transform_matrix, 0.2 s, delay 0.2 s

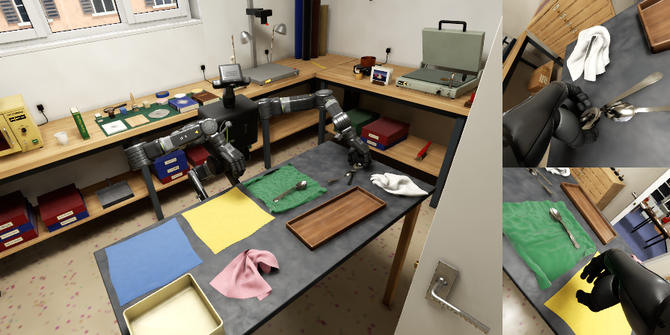R 385 -195 116, 0 0 -100, 94 33 0, 21, tips 15 29 124, 21 64 125, 4 65 125, -12 65 121, -28 66 110. L 610 340 22, -4 -2 -100, -92 -38 4, 43, tips 15 -18 124, 24 -76 125, 6 -76 126, -10 -40 66, -22 -39 60. Base. Camera 1319 -738 823, -70 46 -54, 59 80 -8
right matrix: -0.333 0.943 -0.002 0.385 0.943 0.333 0.001 -0.195 0.002 -0.002 -1.000 0.116; gripper: 0.021; thumb: 0.015 0.029 0.124; index: 0.021 0.064 0.125; middle: 0.004 0.065 0.125; ring: -0.012 0.065 0.121; little: -0.028 0.066 0.110
left matrix: 0.380 -0.924 -0.040 0.610 -0.925 -0.379 -0.016 0.340 0.000 0.043 -0.999 0.022; gripper: 0.043; thumb: 0.015 -0.018 0.124; index: 0.024 -0.076 0.125; middle: 0.006 -0.076 0.126; ring: -0.010 -0.040 0.066; little: -0.022 -0.039 0.060
base: 0.000 0.000 0.000

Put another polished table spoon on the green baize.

right matrix: -0.333 0.943 -0.002 0.385 0.943 0.333 0.001 -0.195 0.002 -0.001 -1.000 0.116; gripper: 0.020; index: 0.021 0.065 0.125; little: -0.028 0.066 0.109
left matrix: 0.388 -0.921 -0.040 0.611 -0.922 -0.387 -0.016 0.340 -0.001 0.044 -0.999 0.016; index: 0.024 -0.075 0.126; middle: 0.006 -0.075 0.126; little: -0.021 -0.039 0.060
